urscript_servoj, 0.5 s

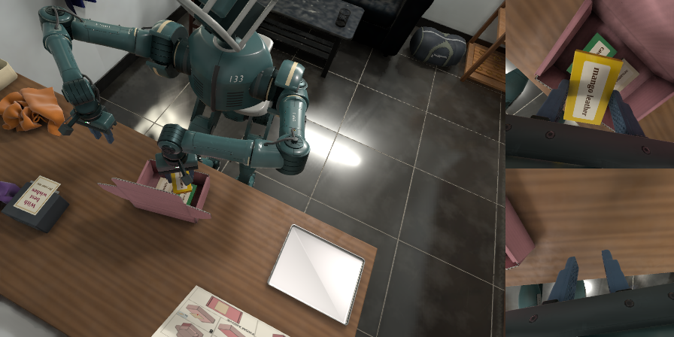R joints 124 66 -113 119 -75 91 -131, 380 -287 143, 0 -1 -100, 2 -100 1, 34. L joints 106 15 -95 96 -75 88 -67, 416 -1 139, 0 -1 -100, 55 -83 0, 55. Torso joints 255. Base. Camera 770 269 974, -49 -7 -87, -33 94 11
servoj([2.1590, 1.1450, -1.9792, 2.0744, -1.3086, 1.5877, -2.2813]) # right
rq_move(176) # right
servoj([1.8512, 0.2687, -1.6539, 1.6758, -1.3033, 1.5313, -1.1651]) # left
rq_move(128) # left
set_torso([0.255])
set_base([0.000, 0.000, 0.0000])

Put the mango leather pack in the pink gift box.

servoj([2.1590, 1.1452, -1.9789, 2.0744, -1.3078, 1.5874, -2.2814]) # right
servoj([1.7724, 0.0359, -1.6388, 1.4118, -1.3711, 1.5347, -1.6696]) # left
rq_move(146) # left
set_base([0.000, 0.000, -0.0001])
